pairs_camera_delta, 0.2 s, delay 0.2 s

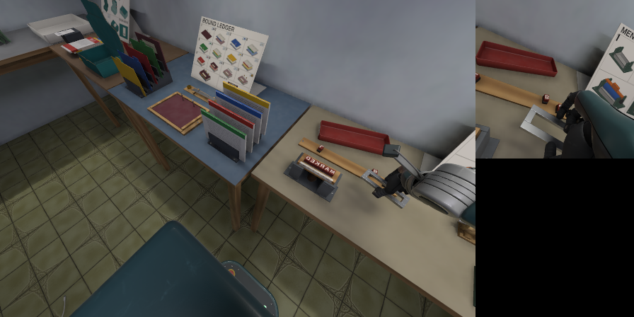R 420 80 514, -10 46 88, 78 -51 35, 24, tips 17 20 107, 17 73 108, 6 44 68, -9 41 61, -21 40 55. Base. Camera 562, 0 -59 -81

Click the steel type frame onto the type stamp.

position x=-74 y=-45 z=-9 rotation rx=+0.9 ry=-3.1 rz=-5.7 grip=-15 thumb thumb_x=+1 thumb_y=+11 thumb_z=-3 index index_x=+2 index_y=-10 index_z=-4 middle middle_x=+0 middle_y=+1 middle_z=-4 ring ring_x=-1 ring_y=+1 ring_z=-3 little little_x=+0 little_y=+1 little_z=-3 | base forward=+0 left=+0 turn_left=+0.0
